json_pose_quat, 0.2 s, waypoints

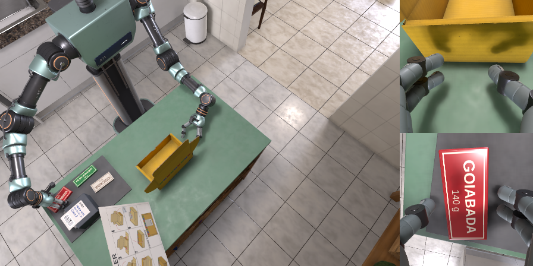R 338 -693 42, -7 12 -99, 98 19 -5, 71, tips 0 -45 146, 12 43 146, -12 43 146. L 614 -38 46, 12 -85 -52, -99 -4 -16, 50, tips 0 34 146, 12 -33 146, -12 -34 147. Base. Camera 1003 -370 1251, -27 30 -91, 76 65 -1
{"right": {"position": [0.338, -0.693, 0.042], "rotation": [0.067, -0.634, -0.770, -0.025], "gripper": 0.071, "thumb": [0.000, -0.045, 0.146], "index": [0.012, 0.043, 0.146], "middle": [-0.012, 0.043, 0.146]}, "left": {"position": [0.614, -0.038, 0.046], "rotation": [0.285, 0.601, -0.631, 0.399], "gripper": 0.050, "thumb": [0.000, 0.034, 0.146], "index": [0.012, -0.033, 0.146], "middle": [-0.012, -0.034, 0.147]}, "base": [0.000, 0.000, 0.000]}

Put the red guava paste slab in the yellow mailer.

{"right": {"position": [0.339, -0.693, 0.029], "rotation": [0.050, -0.634, -0.771, -0.037], "thumb": [0.000, -0.045, 0.145], "middle": [-0.012, 0.044, 0.146]}, "left": {"position": [0.614, -0.038, 0.045]}}
